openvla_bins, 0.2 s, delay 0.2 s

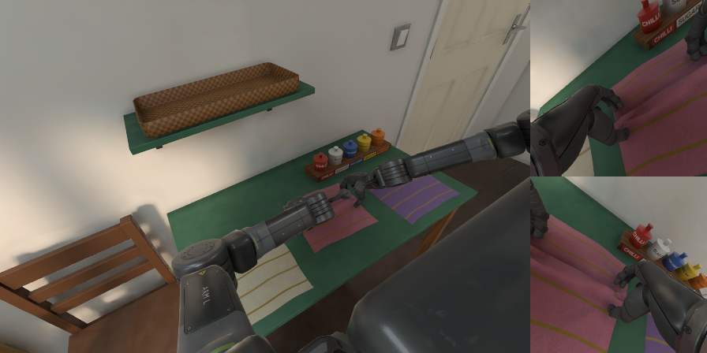R 306 81 851, 3 76 65, -42 -59 70, 42, tips 15 19 124, 23 76 126, 7 75 125, -10 40 66, -21 39 59. L 130 149 799, 16 71 69, 41 59 -70, 42, tips 15 -18 125, 24 -75 126, 6 -75 125, -10 -40 66, -21 -39 60. Base. Camera 1416, -10 -75 -66

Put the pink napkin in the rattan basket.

128 128 128 128 128 128 69 129 135 127 128 125 127 128 125 127 128 128 126 128 128 126 128 128 128 128 128 128 70 128 123 127 128 131 128 128 130 128 128 128 126 128 128 126 128 128 128
